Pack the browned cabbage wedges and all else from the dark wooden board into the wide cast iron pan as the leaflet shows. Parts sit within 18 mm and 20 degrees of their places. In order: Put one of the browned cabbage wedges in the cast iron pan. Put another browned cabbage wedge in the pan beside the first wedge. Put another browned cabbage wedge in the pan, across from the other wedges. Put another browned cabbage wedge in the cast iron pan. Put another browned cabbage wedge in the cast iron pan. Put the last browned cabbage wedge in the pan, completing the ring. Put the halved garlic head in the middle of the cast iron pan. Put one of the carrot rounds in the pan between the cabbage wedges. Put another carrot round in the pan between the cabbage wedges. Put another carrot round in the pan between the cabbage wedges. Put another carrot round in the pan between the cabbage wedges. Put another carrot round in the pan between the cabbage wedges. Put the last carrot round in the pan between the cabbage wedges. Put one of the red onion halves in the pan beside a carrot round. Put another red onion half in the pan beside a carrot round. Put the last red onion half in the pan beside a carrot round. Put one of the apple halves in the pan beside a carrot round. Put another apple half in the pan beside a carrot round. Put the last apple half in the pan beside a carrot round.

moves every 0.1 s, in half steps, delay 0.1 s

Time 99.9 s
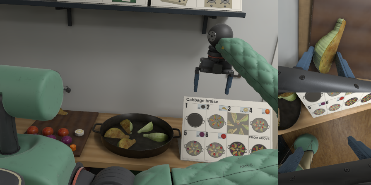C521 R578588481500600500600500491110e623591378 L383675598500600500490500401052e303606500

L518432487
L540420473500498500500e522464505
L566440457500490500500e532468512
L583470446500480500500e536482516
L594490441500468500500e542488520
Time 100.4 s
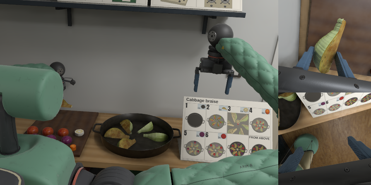C521 R578588481500600500600500491110e623591378 L397661589500600500497500400052e306598501

L596496441499458498500
L595498439499452498500
L593496440499450498500
L593496440500448500500
L597496438500448500500e564484524
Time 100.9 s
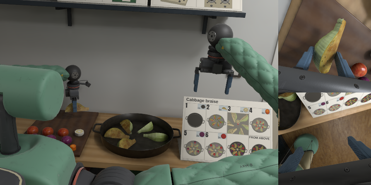C521 R578588481500600500600500491110e623591378 L424660574500600500541500409052e317594505

L595496439500450500500e565480521
L593496440499450498500e567486522
L593498440499448498500e572488522
L591498440500448500500
L595496439500448500500
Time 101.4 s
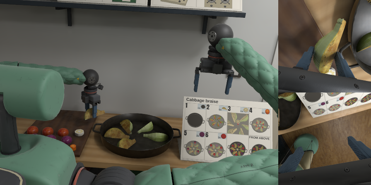C521 R578588481500600500600500491110e623590378 L450660557500600500579500439052e334587510

L594496441500450500500
L595496439499450498500
L593496440501448497500e589486512
L593496440502448499500e594480508
L595496439500448500500e599482505
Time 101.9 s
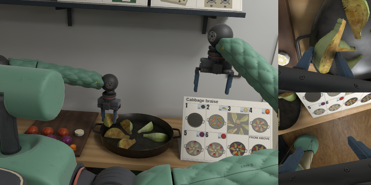C521 R578588481500600500600500491110e623590378 L477660542500600500598500483052e355581512

L591496440499450498500e598488503
L593498440499450498500
L592496442500450500500
L593496440500450500500
L593500440502458499500
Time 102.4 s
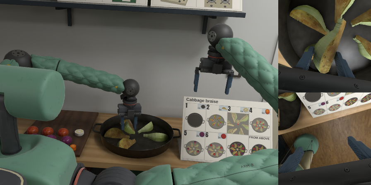C521 R578588481500600500600500491110e623590378 L502660526500600500596501529052e380576511

L591508440502468499500
L576532450499480498500
L559556460499490498500
L530566480
L509562491
